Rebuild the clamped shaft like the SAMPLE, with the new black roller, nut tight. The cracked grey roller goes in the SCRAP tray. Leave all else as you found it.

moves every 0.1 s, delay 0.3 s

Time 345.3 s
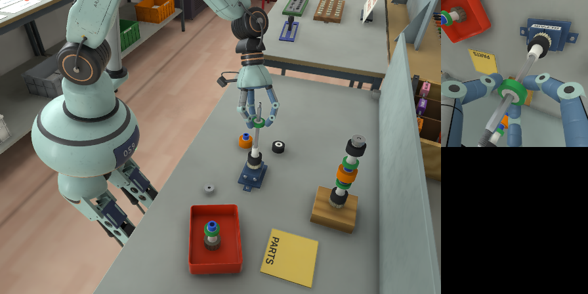C541 R526639437511587453576524561031t500475647i517510645m477513647e453528467

R500530502
R500525501
R500519501
R500513502
R500509501t500506498m507497498
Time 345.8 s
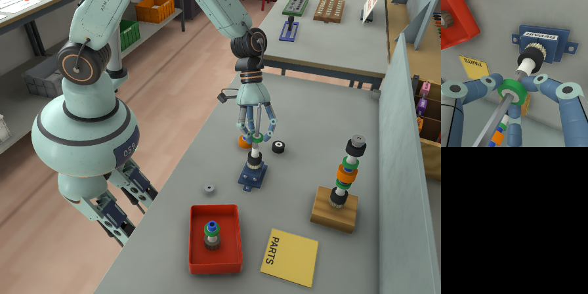C541 R526654437510587452576524561030t500475647i516509644m478513647e461533467

Rt500502499i499500500m502499499
R500500502t500499500i501501500m499501500
Rt500497500i503502500m497502500
Rt500495500i505503500m496503500
Rt500489499i514508501m491505499
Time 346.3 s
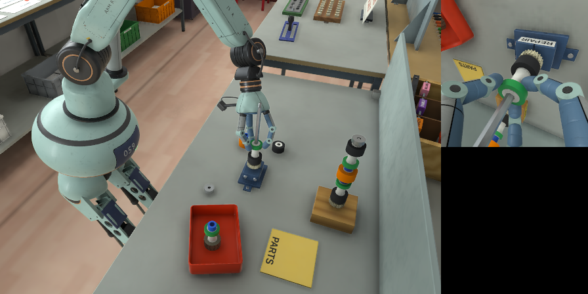C541 R526658437510587453576524561031t500474647i516509645m477514647e464535467

Ri512507502m493503500
R500500499t500495500i510505502m496502500
Rm499500500
R500500499i502501500
R500500499i501501500
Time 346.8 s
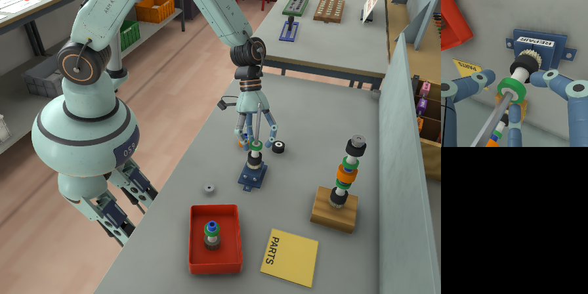C541 R526657437510587453576524561055t500463647i529517646m469518647e464535467

hold
hold
R499498504
R498497510
R496494519
R495492527501500501500t500507500i495497500m505497500
